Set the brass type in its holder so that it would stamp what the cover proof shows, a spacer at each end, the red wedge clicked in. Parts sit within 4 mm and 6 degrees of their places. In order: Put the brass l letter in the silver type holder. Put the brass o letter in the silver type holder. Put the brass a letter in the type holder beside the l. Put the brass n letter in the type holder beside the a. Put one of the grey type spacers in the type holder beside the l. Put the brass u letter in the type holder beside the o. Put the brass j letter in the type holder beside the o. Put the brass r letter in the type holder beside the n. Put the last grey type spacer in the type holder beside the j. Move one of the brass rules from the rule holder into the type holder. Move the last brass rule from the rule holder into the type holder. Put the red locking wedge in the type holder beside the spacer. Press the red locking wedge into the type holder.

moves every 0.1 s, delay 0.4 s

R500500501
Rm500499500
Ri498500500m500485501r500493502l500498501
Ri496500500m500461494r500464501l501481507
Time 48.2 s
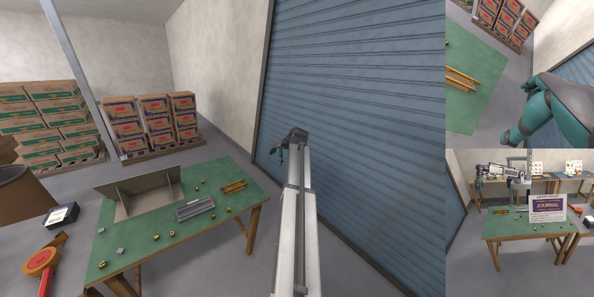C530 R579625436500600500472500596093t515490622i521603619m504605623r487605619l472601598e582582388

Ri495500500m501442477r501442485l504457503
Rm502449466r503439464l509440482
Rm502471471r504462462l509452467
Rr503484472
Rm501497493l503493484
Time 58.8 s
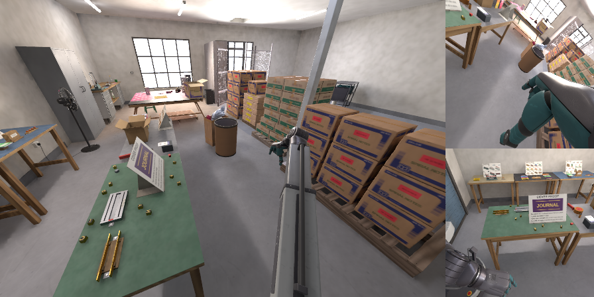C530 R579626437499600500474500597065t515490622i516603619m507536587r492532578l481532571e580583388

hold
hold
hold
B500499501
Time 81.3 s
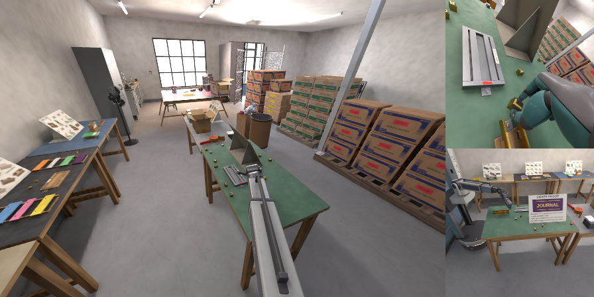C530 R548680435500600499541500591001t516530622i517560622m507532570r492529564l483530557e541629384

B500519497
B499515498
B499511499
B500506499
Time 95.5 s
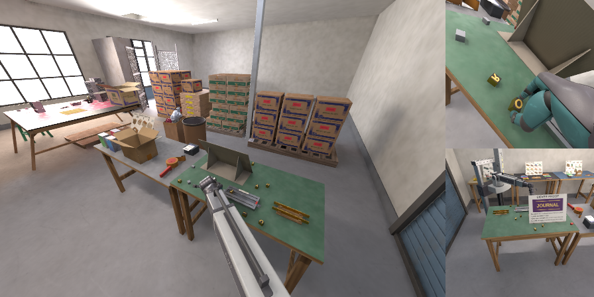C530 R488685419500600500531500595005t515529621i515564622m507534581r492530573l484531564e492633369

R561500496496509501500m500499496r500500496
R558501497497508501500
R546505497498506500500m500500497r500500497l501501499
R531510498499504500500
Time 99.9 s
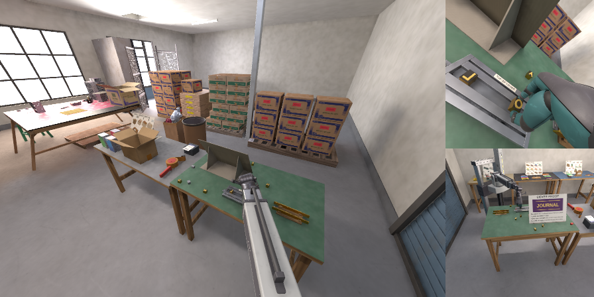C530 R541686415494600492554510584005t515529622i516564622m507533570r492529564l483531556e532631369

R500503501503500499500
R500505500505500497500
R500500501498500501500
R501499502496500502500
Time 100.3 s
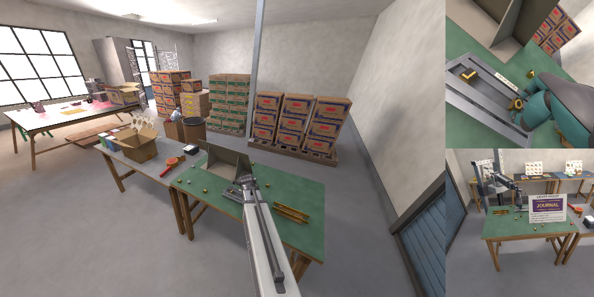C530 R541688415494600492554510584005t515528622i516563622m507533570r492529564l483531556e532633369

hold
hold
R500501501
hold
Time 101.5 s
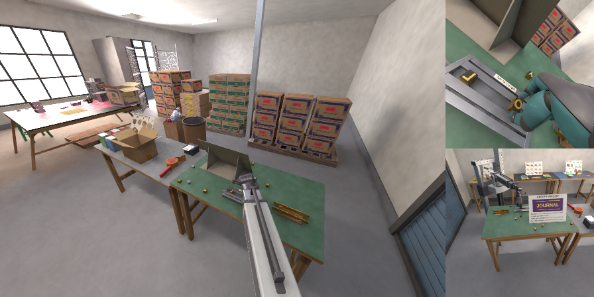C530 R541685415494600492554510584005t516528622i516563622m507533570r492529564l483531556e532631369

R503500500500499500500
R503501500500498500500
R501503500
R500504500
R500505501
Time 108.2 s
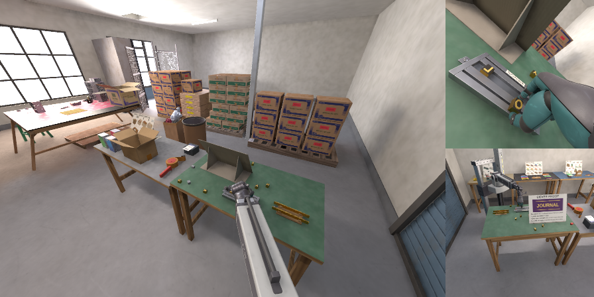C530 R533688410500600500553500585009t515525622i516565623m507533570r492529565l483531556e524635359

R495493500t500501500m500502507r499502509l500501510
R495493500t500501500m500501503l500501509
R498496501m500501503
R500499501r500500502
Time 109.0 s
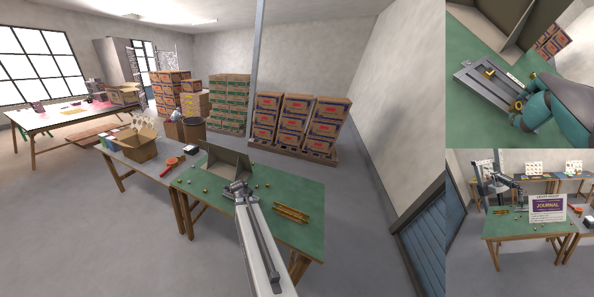C530 R531685410500600500553500585015t515523622i515571623m507535581r492531577l482532569e523633359

Ri500494499
Rt499505500i499503501
Rt500505498i500499500m500500499r500500499
Rt501510497i502492499m501499496r500499496l501499497
Rt501512495i502484496m501498496l501499496
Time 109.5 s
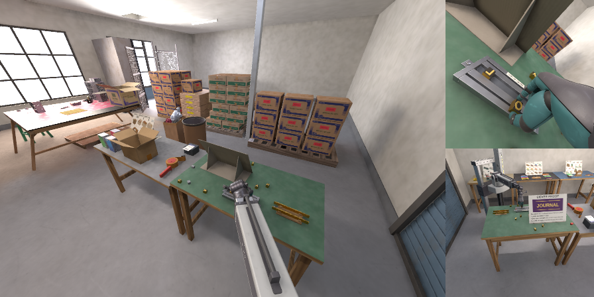C530 R531685409500600500553500585009t516527622i516566623m506536586r492531578l482532570e523633359

Rt501511496m500498496r500499496l502499496
R500496501t501514496i502483496m500498496r500499496l502500496
R501487501499500500500t501516496i502485497m500498496r500499496l501500496
R507482506497500501500m500499496r500499496l501499496
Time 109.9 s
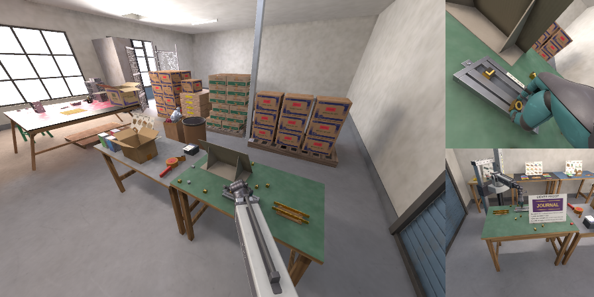C530 R531685409500600500553500585006t515530622i515567623m506536585r492531577l482532569e523633359

R518484515494501503500m500499496r500499496l500499496
R521492518494501504500m500499496r500499496l500500496
R515503513496501503500t502517494i502487497m500499496r500499496
R508507507m500499496r500499496l500500498
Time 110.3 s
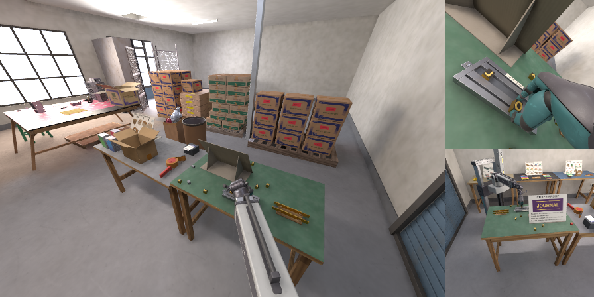C530 R532683409500600500553500585004t515530622i515565623m507533580r492530573l484531563e523631359

R502504503499500500500
Rm500500497r500500497
hold
R501500500
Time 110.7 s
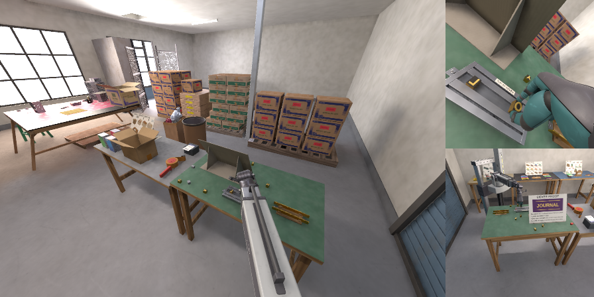C530 R538679415495600492554509584004t515528623i516563622m507532575r492528568l483531559e530626368

Rt503517494m500501498r500501498
hold
R500502501
R501504501
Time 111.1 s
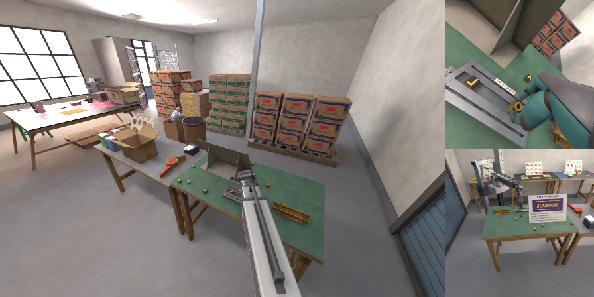C530 R539680415495599491554510584004t515529622i516564622m507532572r492528566l483531557e530627370

R502505501
R502506501500501500500
R501506501
R500506501
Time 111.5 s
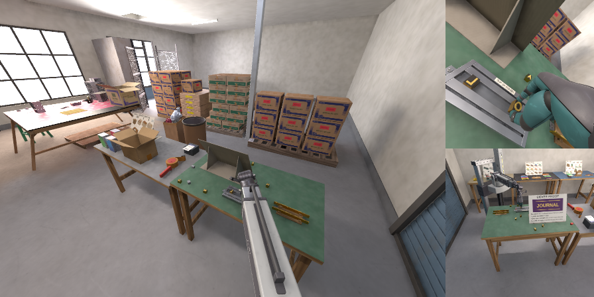C530 R539681415495599491554510584004t516529622i516564622m507533570r492529565l483531557e531627369

R500505501
R500505501
R501504502
R501503502501500500500
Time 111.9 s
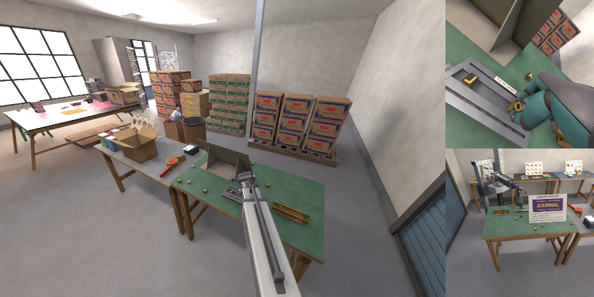C530 R540684416495600492554510583004t516529622i516564622m507533570r492529565l483531557e531629370

R500502501503500498500
R499503499505500497500
R499505499505500497500
R499506499504500497500
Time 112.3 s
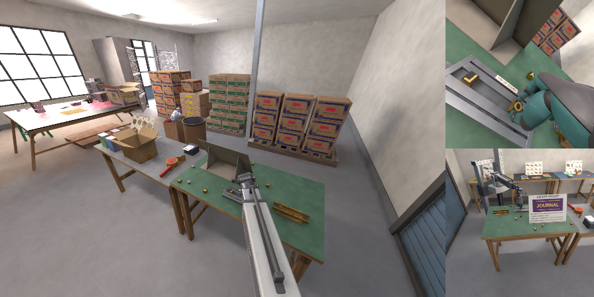C530 R540686416495600492554510583005t516528622i516563622m507533570r492529565l483531557e531631370

R499504499503500498500
R500500501500500500500
hold
hold
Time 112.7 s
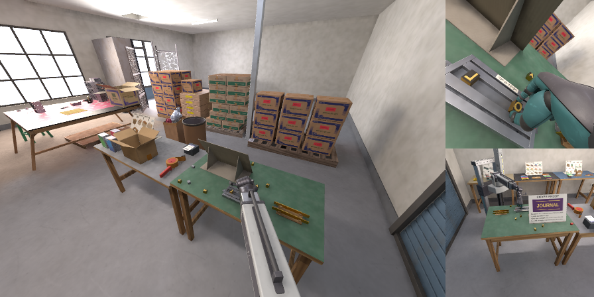C530 R540687416499600498555502584005t516528622i516563622m507533570r492529565l483531557e529634367

hold
hold
hold
Rt501516495i502489497r500500498
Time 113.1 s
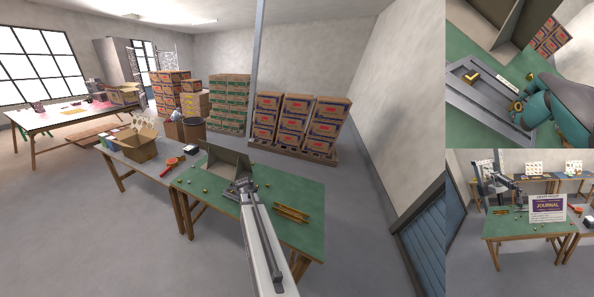C530 R540688416499600499555501584005t516528622i516563622m507533570r492529565l483531557e529635366

Rt500507498i500495499r500500499
Rt500499500i500499500r500500501
Ri499500500r500500501
Rr499500500
Rt500499500i500501500r500500499
Rt501498500i500502500
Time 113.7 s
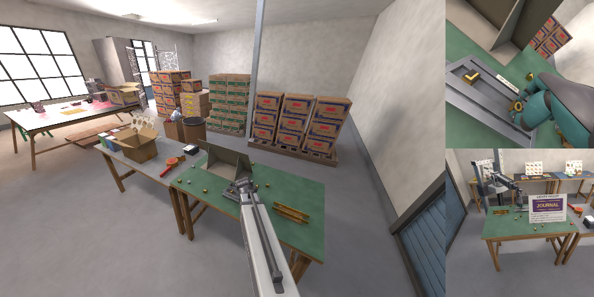C530 R540688416499600499555501584005t515528622i515564622m507533570r492529565l483531557e529635366

Rt501496500i500504501
hold
Rt500499499i500504500m500500505r499500503l500501504
Rt499502500i499501500m500501505r499501506l500500505
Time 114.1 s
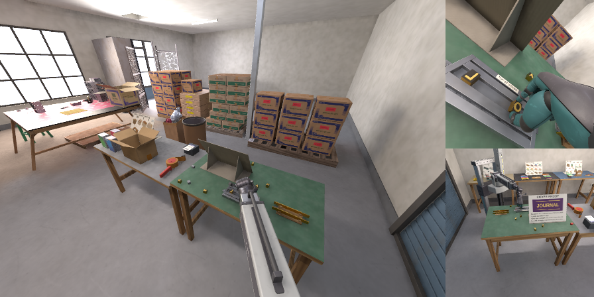C530 R540688416499600499555501584008t515526622i515565623m507533570r492529565l483530557e529635366

R500500500t499501500i500502500m500502511l500501510
R499499499m500501506l500501506
R500492499i500501500m500501504r500501503
R501483502m500501503r500501503l500501502
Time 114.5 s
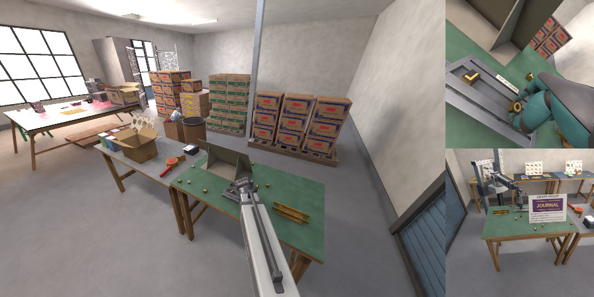C530 R540688416499600499555501584013t516523622i515570623m507533572r492529567l483531559e529635366

R510482514t500497500i500503500r500501503l500501502
R521488528i500504500m500501503r500501503l500501502
R529494538500501500500t500497500i500503500m499501503r500501503l500501502
R532498542m499501503l500500504
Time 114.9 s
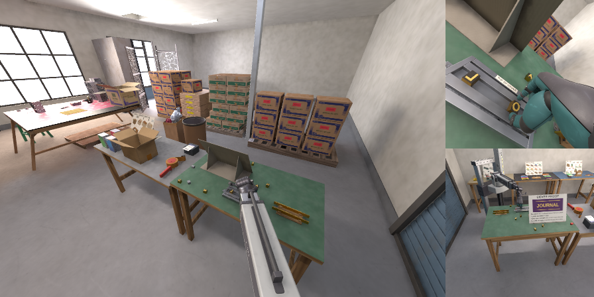C530 R540685415499600499555501584014t515524622i515571623m507534580r492530573l482531565e529633366

R532500542501501500500m500501503
R531501540
R523507530501501499500
R513514517m500500501
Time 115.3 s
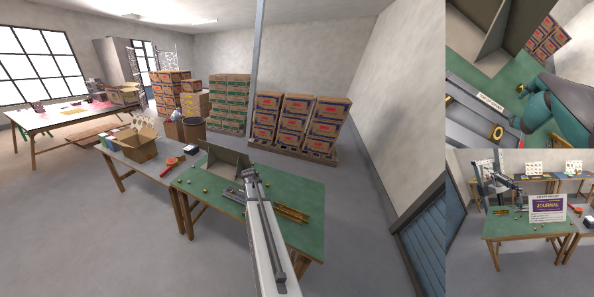C530 R549680428499600499555502583019t515521622i515574623m506535584r492531577l482533568e535629376

R505512507
hold
hold
hold
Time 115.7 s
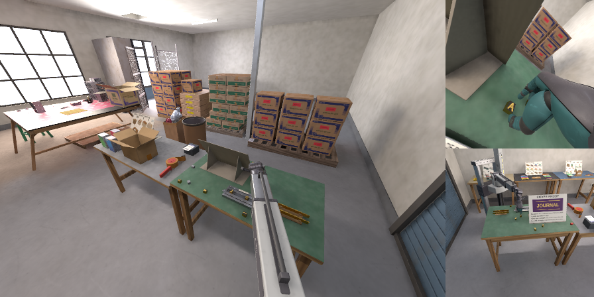C530 R561682442499600499556501583020t515521622i515574623m507536586r492532578l482532571e545630392

hold
hold
R499500500
hold
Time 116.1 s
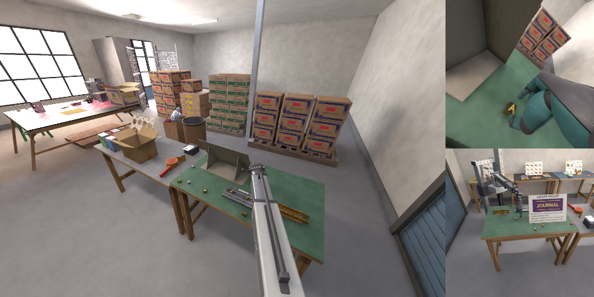C530 R562684443500600500556500583020t515521622i515574623m507536587r492532578l482532571e546632394

hold
R500507500
R500513500
R500515500
R500513500
R500507501
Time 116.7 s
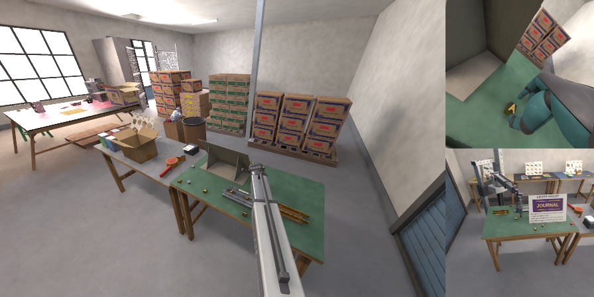C530 R561684443500600500556500583020t515521622i515574623m507536587r492532578l482532571e546632393

hold
R500501500
hold
hold
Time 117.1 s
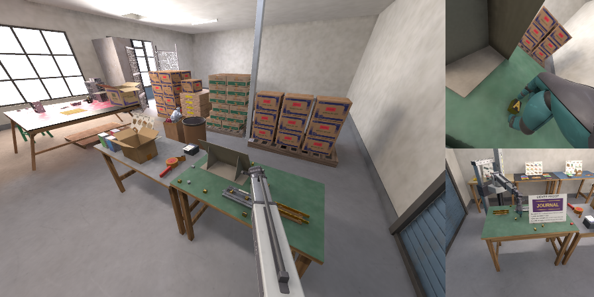C530 R561690443500600500556500583020t515521622i515574623m507536587r492532578l482532571e546637393

hold
Rt500504500i500495500
Rt500505500i500494500
Rt500505500i500493500
Rt500505500i500493499
Rt500504500i501493499
Rt500504500
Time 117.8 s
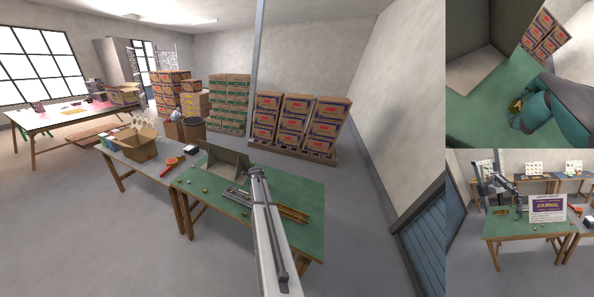C530 R561691443500600500556500583019t515521622i515573623m507536587r492532578l482532571e546638393

Rt500502499i500501500
Rt500508497i500496499m500499498r500499497l501500499
Rt501513496i501489498m500498496r500499496l501499496
Rt501514496i502486497m500498496l502499496
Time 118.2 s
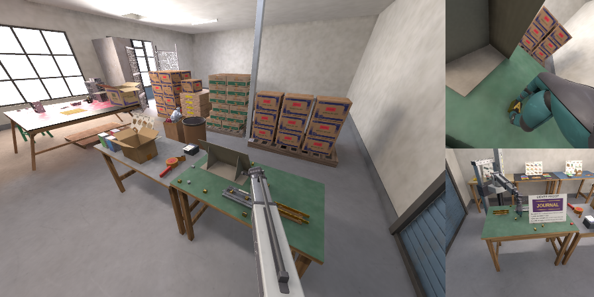C530 R561691443500600500556500583009t515527622i515565623m507536587r492532578l482532571e546638393

R500492500t501512496i502486497m500498496r500499496l502499496
R499479500t501513496i502485497m500498496r500499496l502500496
R488472496m500498496r500499496l501499496
R469473488498499501500m500499496r500499496l501499496
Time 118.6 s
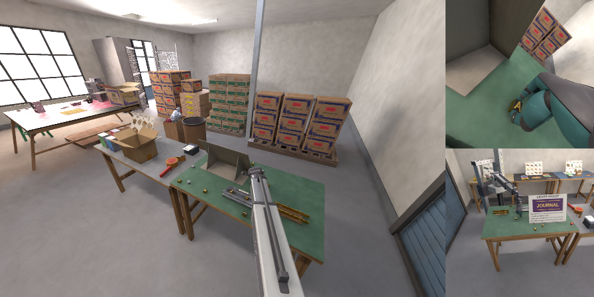C530 R561691443500600500556500583006t515529621i515566622m507535585r492531577l482532569e546638393

R453480482497498502500i502487497m500499496r500499496l500499496
R445491478497498502500t502515495m500499496r500499496
R442498477497498503500m500499496r500499496
R442501477496498503500m500499496r500499496l500501498
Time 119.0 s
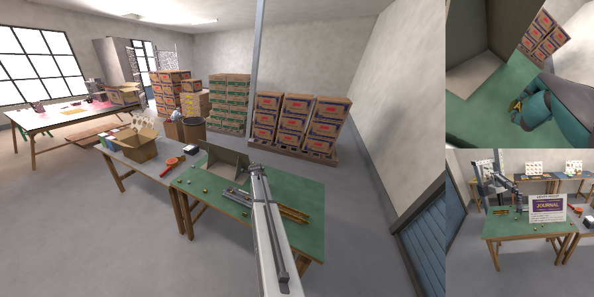C530 R559683442500600500556500583004t515529622i515564622m507533580r492530572l484531563e544632392

R451504481496499502500
R466509487497499502500m500500497r500500496
R481510493
R492505497
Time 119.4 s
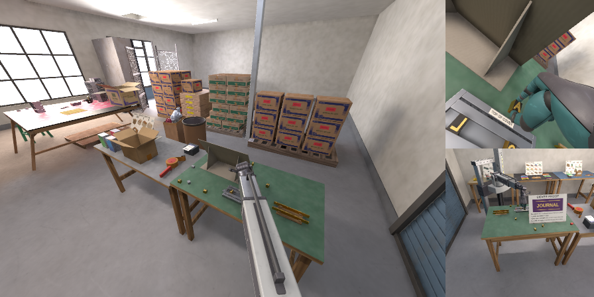C530 R537678433497600496554505584004t515529622i516564622m507532575r492529568l483530559e527626385

R499501500m500501498l501500500
hold
hold
R501501501
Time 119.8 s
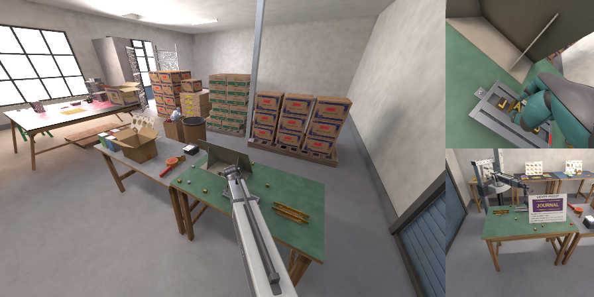C530 R521681427495600492553509585004t515529622i516564622m507531572r492528565l483531557e515628380

R502503502
R502504502
R502505502
R501505501
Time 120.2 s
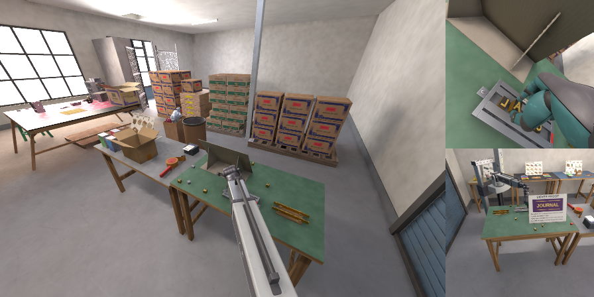C530 R520681426495600492552510585004t515529622i516564622m507532570r493528564l483531557e515628380

R501506501
R500506501
R500505501
R500503502
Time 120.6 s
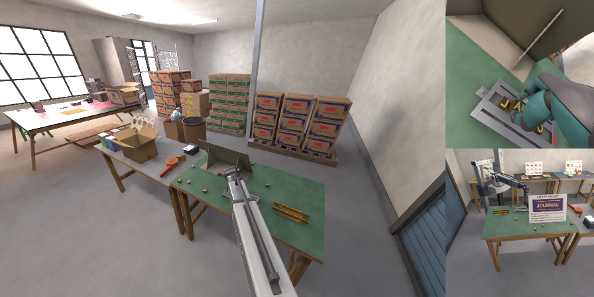C530 R521683427495600492552510585004t515529622i516564622m507532570r493528564l483531557e516629381

R500502502501500499500
R499502501503500498500
R499503500505500497500
R499504499506500497500
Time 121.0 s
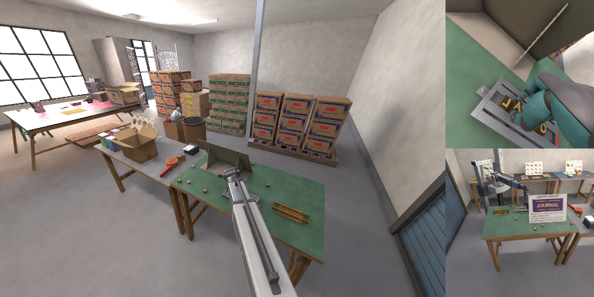C530 R521685427495600492552510585004t515529622i516564622m507532570r493528564l483531557e516631381

R499504499505500497500
hold
R500500500501500500500
hold
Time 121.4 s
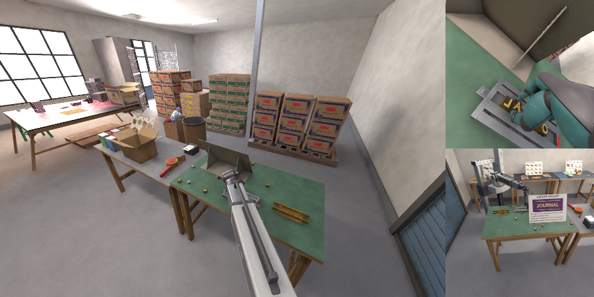C530 R521687427498600497553504585004t516529622i516564622m507532570r493528564l483531557e514633380

hold
R500500501t501508498i501493499
Rt500501500i500499500r500500499
Rt500499500i500501500r500500499
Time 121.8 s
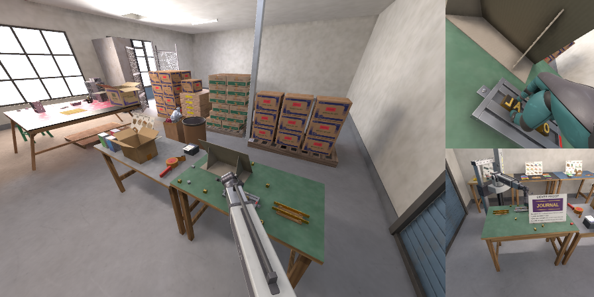C530 R520687427500600501553499585004t516529622i516564622m507532570r493528564l483531557e513635377

Rr499500500
Rt500500499i500501500r499500500
Rt500499499i500501500r500500499
Rt500496499i499505500r500500499
